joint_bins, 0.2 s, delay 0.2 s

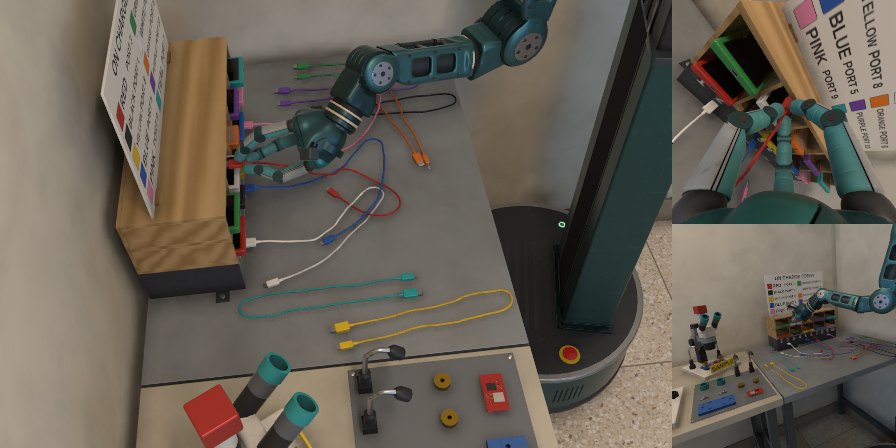R joints -34 7 97 23 -53 53, 549 294 195, 92 21 -34, 36 -81 47, 8, tips 0 -9 154, 15 9 155, -9 5 153. Torso joints 735. Base. Camera 245 1081 1058, 13 -61 -78, -99 -14 -6

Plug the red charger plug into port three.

128 128 128 128 128 128 1 128 128 128 128 128 128 129 128 128 128 128 128 128
